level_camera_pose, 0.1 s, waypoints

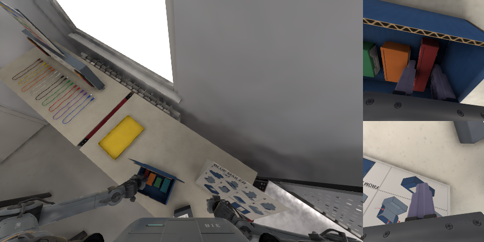R 177 811 -177, 0 100 0, -100 0 0, 0. L -262 941 -59, 8 97 23, -93 0 36, 31. Base. Head 0 69. Camera 967, 0 93 36, 100 0 0
R544703206500600500400500500000 L435735235508597523407500536031 B500500500 E500500

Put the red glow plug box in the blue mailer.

R545703206500600500400500500000 L435728235509597523407500535031
